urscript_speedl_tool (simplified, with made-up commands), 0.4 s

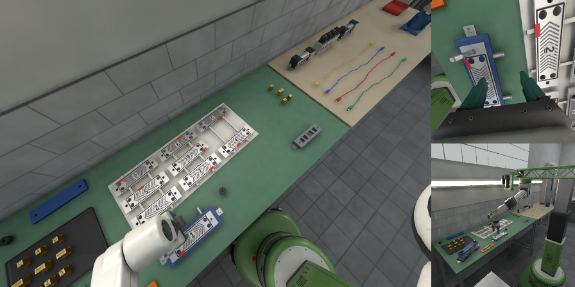R -132 579 -59, 0 100 0, -61 0 79, 70. Base. Head -37 66. Camera 1490, 0 91 41, 100 0 0

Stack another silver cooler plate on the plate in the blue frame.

speedl(in_tool([0.076, 0.216, -0.001, 0.00, 0.01, -0.03]), a=5)
rq_move(64)
set_base([0.000, 0.000, 0.000])
set_head([0.00, 0.00])
